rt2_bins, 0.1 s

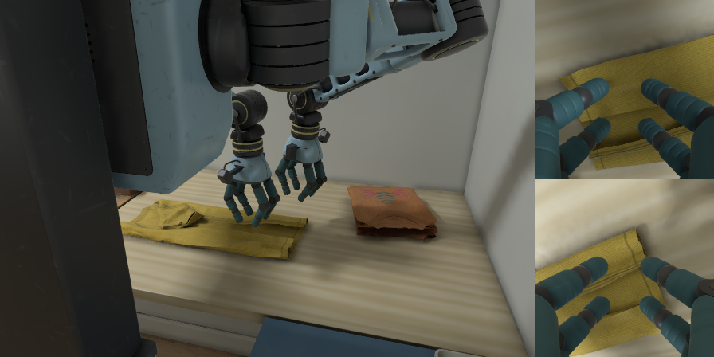R 446 -168 100, 5 9 -99, -41 -91 -10, 24, tips 19 -20 131, 19 20 131, -19 20 131, -19 -20 131. L 319 -97 89, -2 -3 -100, 25 97 -3, 24, tips 19 20 131, 19 -20 131, -19 -20 131, -19 19 131. Base. Camera -358 -349 465, 88 28 -38, 30 -95 -2

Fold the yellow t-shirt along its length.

0 129 129 126 125 128 138 200 128 128 128 128 128 128 128 128 128 128 128 128 128 122 126 129 128 134 200 128 128 128 128 128 128 128 128 128 128 128 128 128 128 128
